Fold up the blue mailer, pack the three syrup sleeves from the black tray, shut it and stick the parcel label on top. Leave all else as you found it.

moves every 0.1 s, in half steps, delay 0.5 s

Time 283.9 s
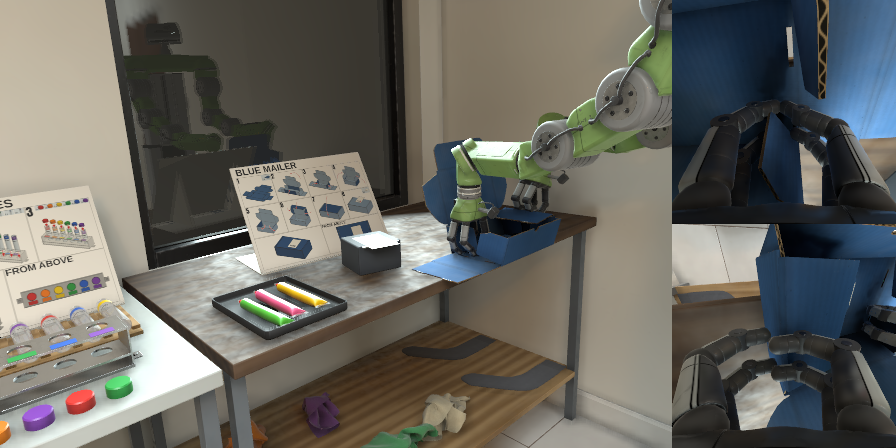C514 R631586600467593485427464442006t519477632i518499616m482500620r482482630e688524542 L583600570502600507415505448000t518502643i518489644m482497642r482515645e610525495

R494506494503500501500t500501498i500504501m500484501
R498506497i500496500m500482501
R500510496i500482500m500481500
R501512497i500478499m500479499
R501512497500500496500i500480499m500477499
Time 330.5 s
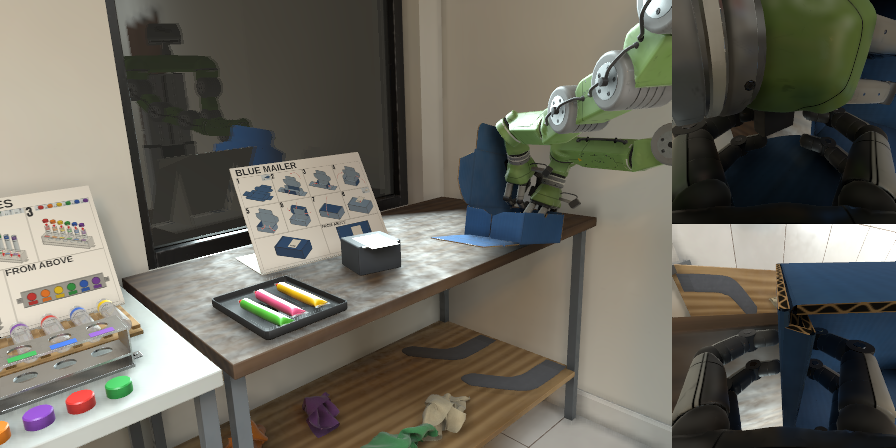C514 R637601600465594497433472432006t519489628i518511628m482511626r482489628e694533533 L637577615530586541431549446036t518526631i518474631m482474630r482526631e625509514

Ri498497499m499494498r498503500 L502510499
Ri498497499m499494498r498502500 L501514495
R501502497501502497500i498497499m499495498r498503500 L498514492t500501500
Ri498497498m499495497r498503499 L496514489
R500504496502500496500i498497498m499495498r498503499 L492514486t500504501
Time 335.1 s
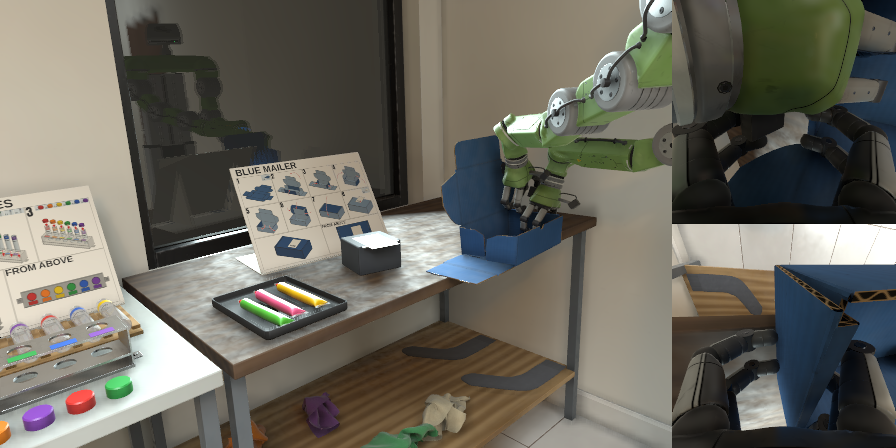C514 R637601599469595500431478431008t519487628i518511629m482511629r482487628e693533532 L634580613529587540431548446038t518528631i518474631m482474630r482527631e624511513

R500498500m500503501r500498501 L500566477t500517506
Rt500498501i500503501m500503501 L502574476
Rt500499501r500498501 L502574476t500520509
R499504503m500502501 L505570476t500522511
Rt500500501 L507558480t500525513
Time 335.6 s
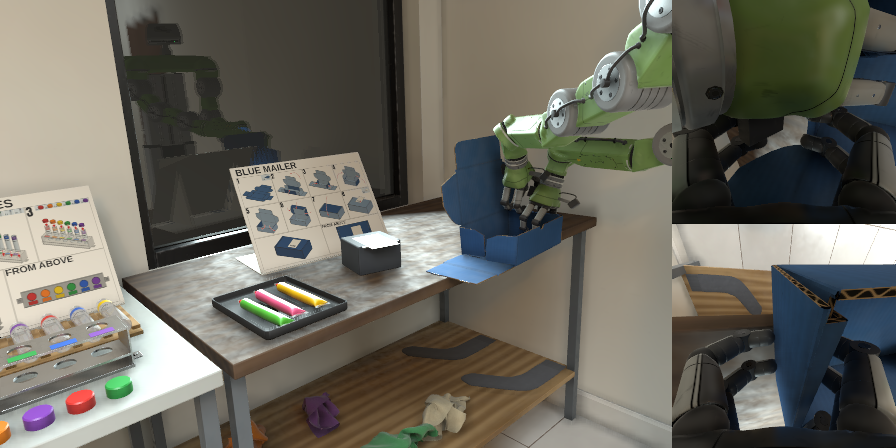C514 R636601599469595500431478431015t519484628i518515629m482515629r482484629e693533532 L634580613529587541431548446037t518527629i518474631m482474630r482527631e624511513

L508540486t500526513r500506504
L508522491t500528514r500507505
L506510494t500528513r500507504
L504504495t500527512r500504502
L501502497r500499499
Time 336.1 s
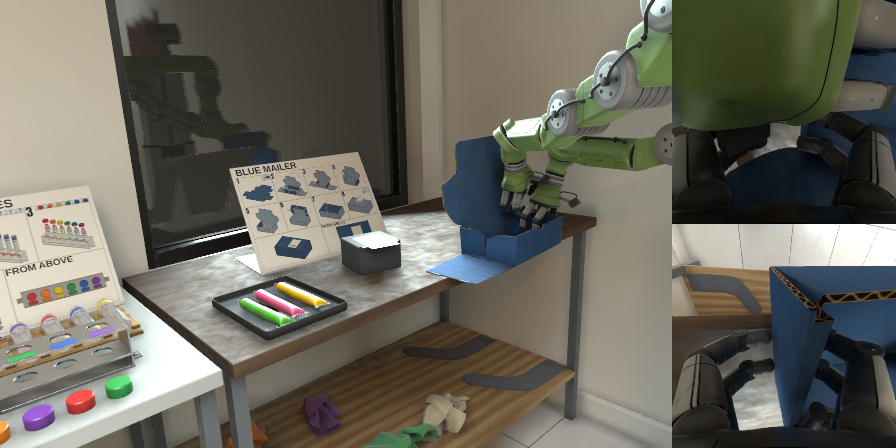C514 R636600598469595500431478431021t519481630i518518630m482518630r482481630e693533532 L633582612528586542431549446031t518521623i518474631m482474630r482522627e624512512

L497506495t500519506r500497498
Lt500515504
L495516491t500510502
Lt500506502
Lt500503501
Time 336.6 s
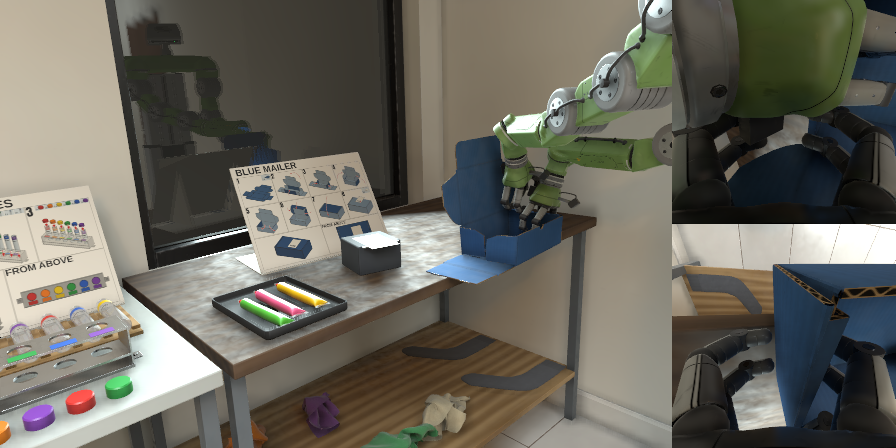C514 R637601599469595500431477431021t519481631i518518630m482519630r482481630e693533532 L635579613529587540431548445041t519531632i518474631m482474630r482529632e624510513

Lt500501501
Lt499499500
Lt499498500
Lt500498500
Lt500497499
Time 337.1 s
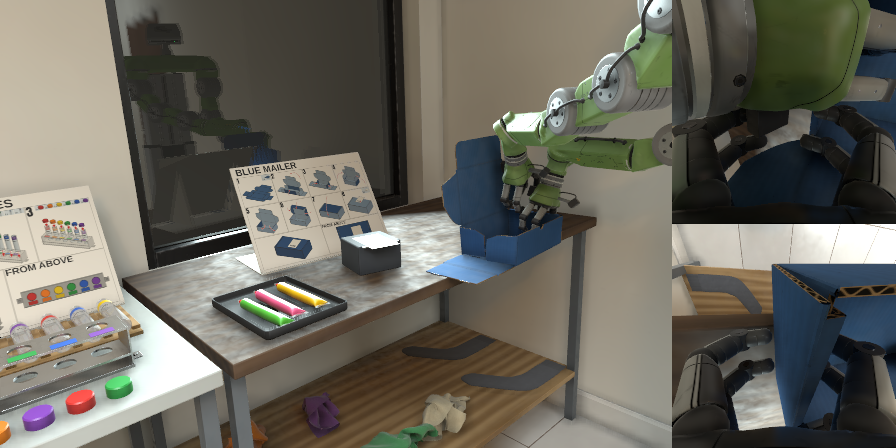C514 R636601599469595500431478431021t519481631i518518630m482519630r482481630e693533532 L634578613529587540432548446048t519537635i518474631m482474630r482526631e624511512

Lt500497499
Lt500496499
Lt500497499
Lt500497499
Rt500498500i500503500m500502500r500498500 Lt500501499i500497500m500497500r500503500
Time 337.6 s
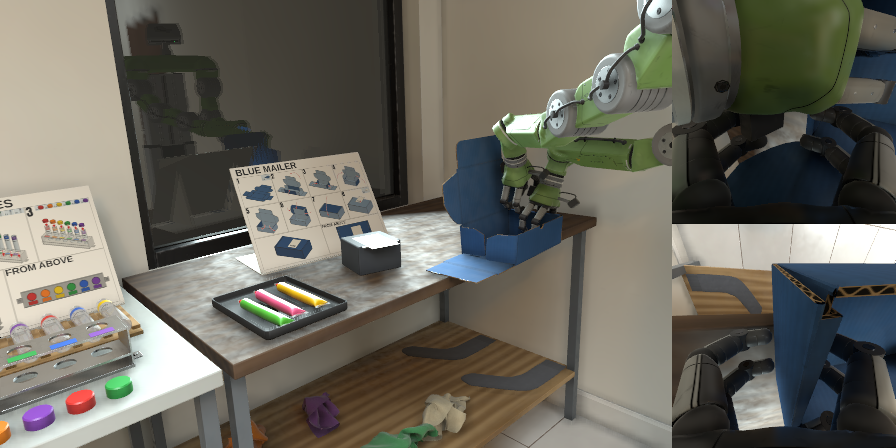C514 R636601599469595500431478431021t519481631i518518630m482519630r482481630e693533532 L634579613529587540431548446042t518532633i518474631m482474630r482526631e624511512

R501494497t500492500i500508500m500508500r500493500 L501490497t500504500i500495500m500495500r500505500
R501490497t500487502i500513501m500513501r500487501 L500478496
R499488498t500485506i500517508m500517508r500483508 L497472495
R498488497t500485512i500519515m500518515r500481515 L489472488
Rt500483513i500519514m500519514r500481514 L467478466
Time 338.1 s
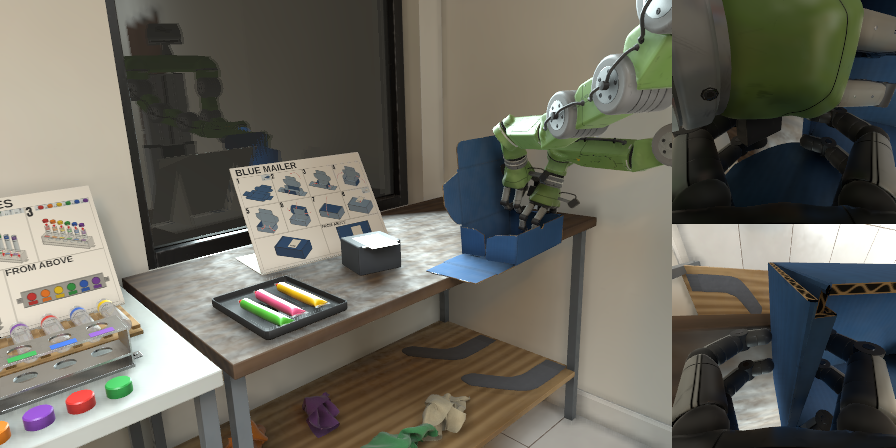C514 R636601599469595500431477431022t519481631i518518630m482519630r482481630e693533532 L634580613530586541431549446037t518527631i518474631m482474631r482526631e624512512

Rt500487509i500513508m500513508 L441484442
Rt500488505r500494503 L428490426
R501506497499500498500t499488503i500502501 L426492423498500501500
R497510499499500491500t499487500 L431498415493500504500
R496512500502502483500t499486499 L437504407490500506500
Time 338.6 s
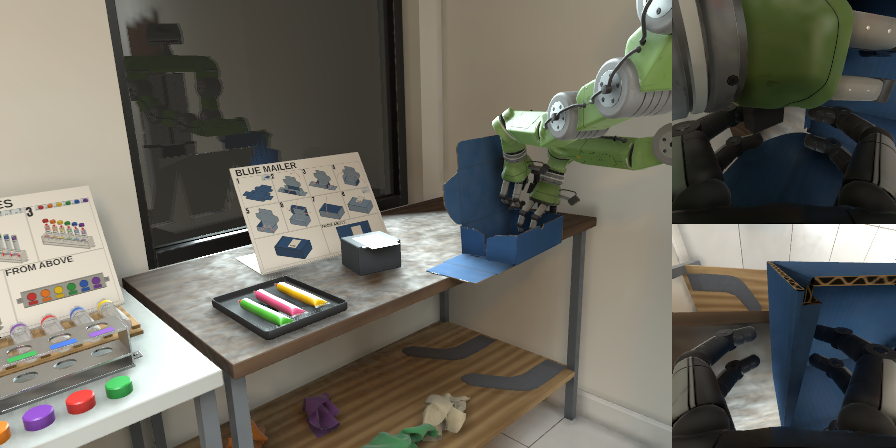C514 R636599599469595500431478431063t519462640i518540641m482540642r482459641e693532532 L633575612530586541431549446046t518531631i518469631m482469631r482531631e624512510

R493510500500502477500t500487499 L441508400489498509500
R491504496501502474500t500489500 L443508397489498509500
R486496492501502474500 L442506395487498510500
R483490491502502476500t500501501 L442506395488500511500
R488488491502502483500t500505501 L442508395490500510500
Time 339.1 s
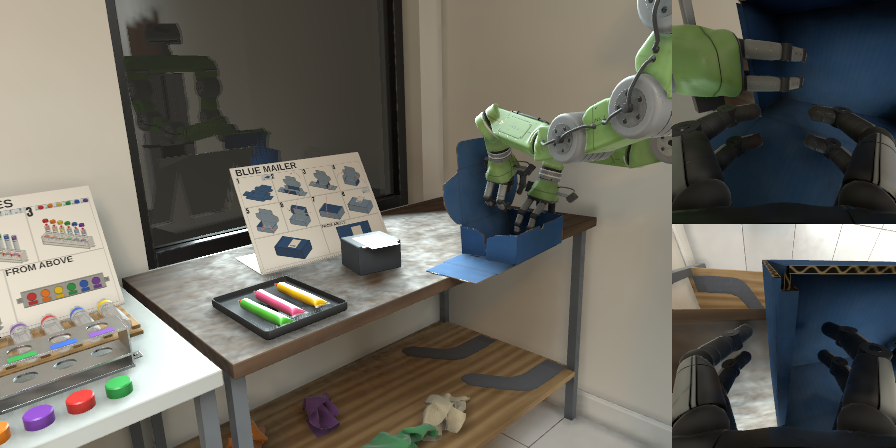C514 R635597599474597501430481431078t518456646i518550646m482550646r482450647e692532532 L615572592528588539431547445046t518531631i518469631m482469631r482531631e618522495

R493488492 L444510394489500509500
R494490494502500496500 L445512396491500505500
R496496493506500494500 L446514395494500501500
R496500493 L445518393
R496502493 L446518395497500499500
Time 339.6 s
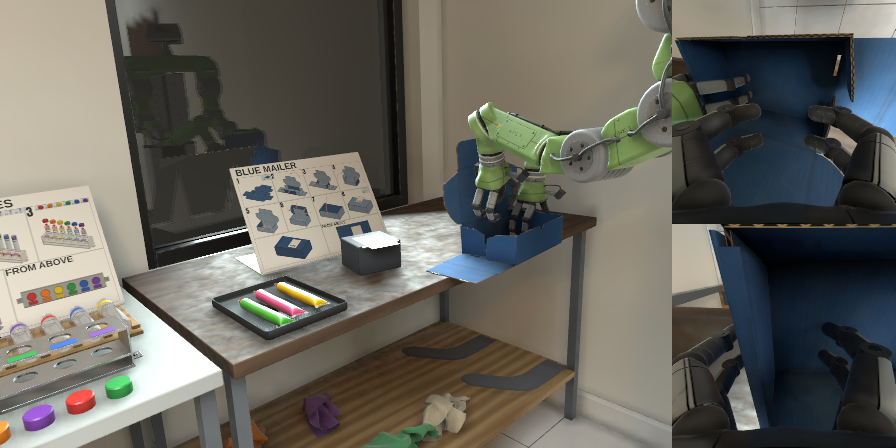C514 R633598598496600502426498433088t518446646i518550647m482550646r482450647e684528536 L600574565519593532428535440046t518531631i518469631m482469631r482531631e617528477

R495504496 L446528397499500498500
R497506495 L448540405501500495500
R498506497 L454564427507500489500
R501508497 L462584450513502486500
R503518498 L478582473511502487500
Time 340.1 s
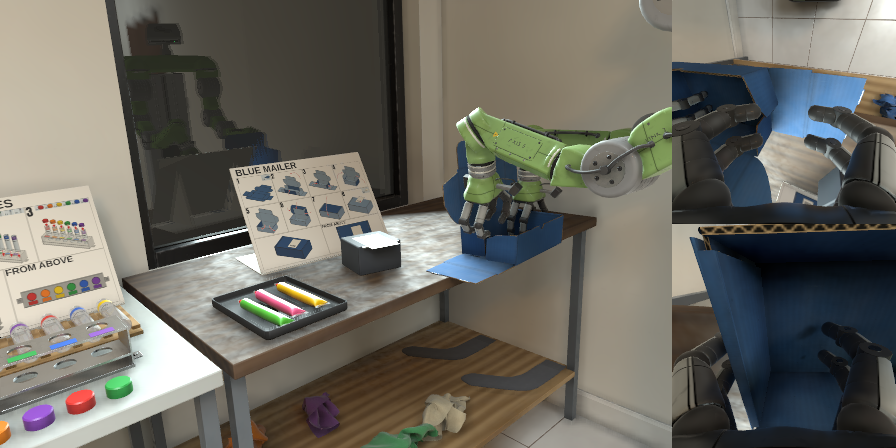C514 R631596597500600505426503433085t518449646i518550647m482550646r482450647e682527535 L585578538517595527427531439046t518531631i518469631m482469631r482531631e619532461

R507528496 L492566491508502491500
R510532494 L501540497506500494500
R512538493 L502522499
R512538493
R511538491i500499503 L500502504500500500500
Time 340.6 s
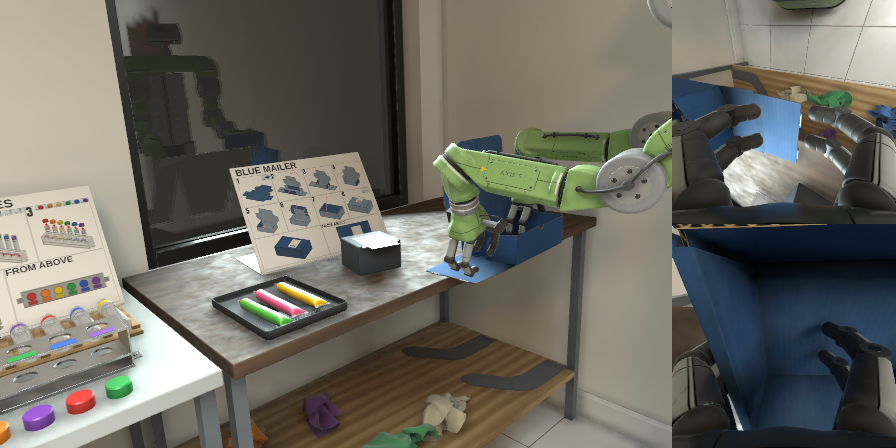C514 R631598596500600505426503433085t518449646i518550647m482550646r482450647e681527535 L574593520526591533430541442046t518531631i518469631m482469631r482531631e619536452

hold
Ri500498504m500499501
hold
hold
Ri500498504m500499501
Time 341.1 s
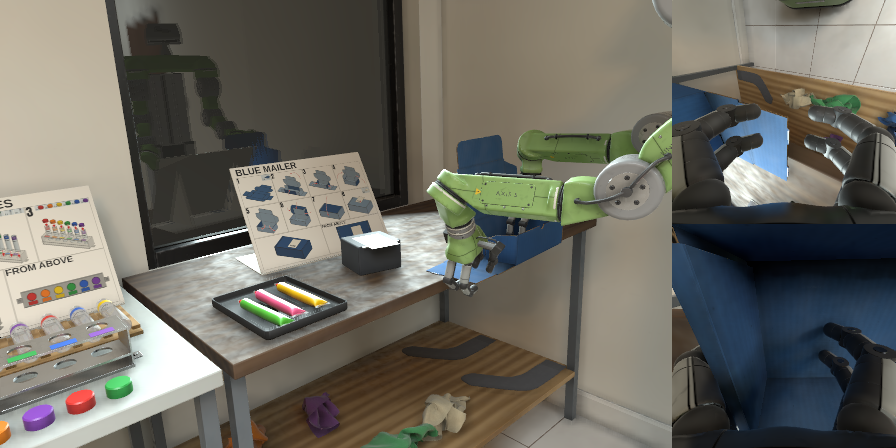C514 R631600596497600503426500433086t518449646i518551644m482551646r482450647e682528536 L574600519529588537432546444046t518531631i518469631m482469631r482531631e618539452

L501498502
Ri500498505
hold
Ri500497504
hold
L506492515499500498500
L520472546498502497500
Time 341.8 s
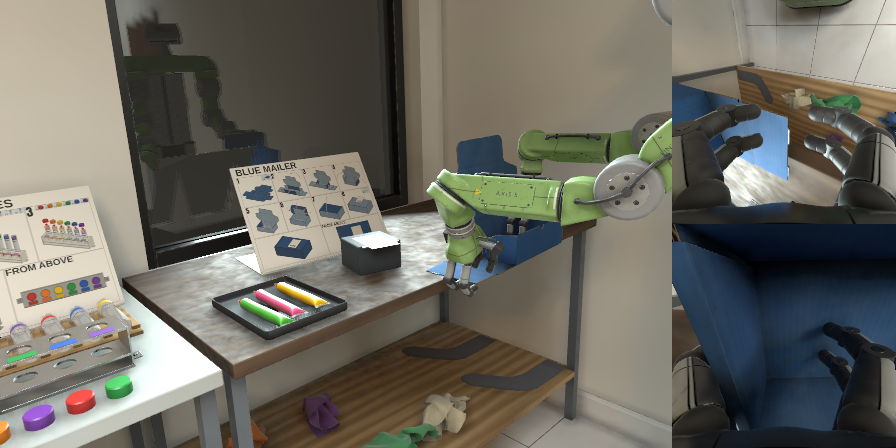C514 R631600596496600502426498433085t518449646i518551645m482550647r482450647e682528537 L574600519530588537432546444046t518531631i518469631m482469631r482531631e618539452

L531454574497502495500
L537450585496502493500
L540456581
L545470571497500495500
L551484561497500495500
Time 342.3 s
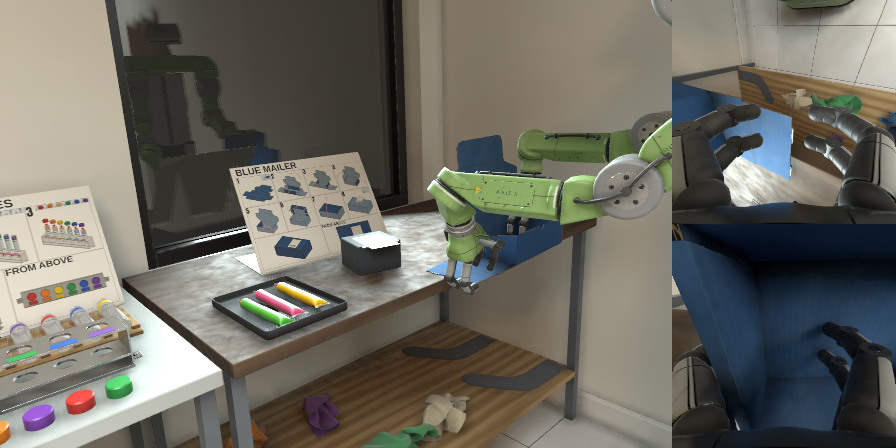C514 R631600596496600501426498433085t518449646i518550646m482549647r482450647e682527537 L575599521530588536432547443046t518531631i518469631m482469631r482531631e618539453

L556494553500500496500
L558498550500500496500
L559498551500500496500
L547498549
L527502542
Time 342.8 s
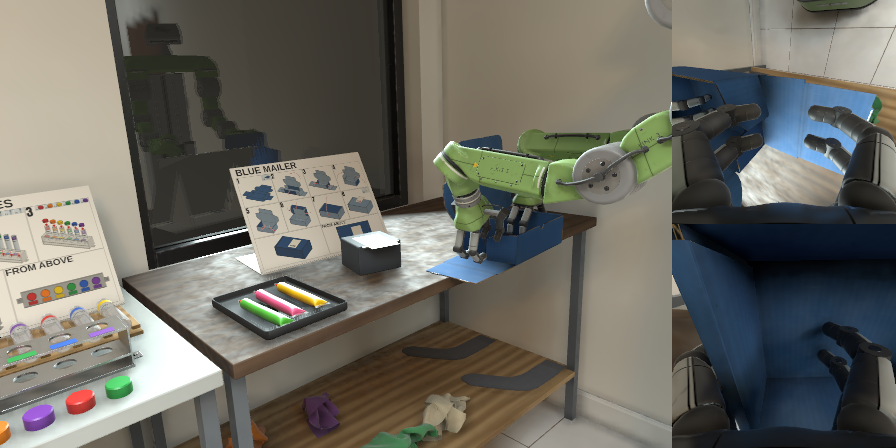C514 R631600596496600501426498433085t518449646i518550646m482549647r482450647e682527537 L586589540534588533433548443046t518531631i518469631m482469631r482531631e614534461

L510500538
L510500533
L515502530
L523500528
L529500523
